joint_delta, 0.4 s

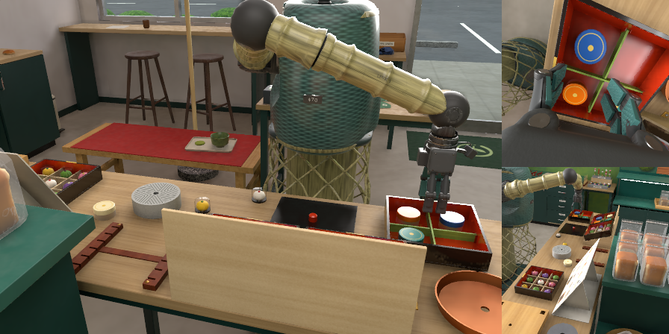R joints 109 -11 71 95 -72 -67 6, 515 357 931, 0 0 -100, 100 6 0, 72. Torso joints 644. Base. Camera 1548 202 1460, -87 -27 -42, -29 96 -1

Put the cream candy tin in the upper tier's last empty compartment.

R512620475611473515448504 T501
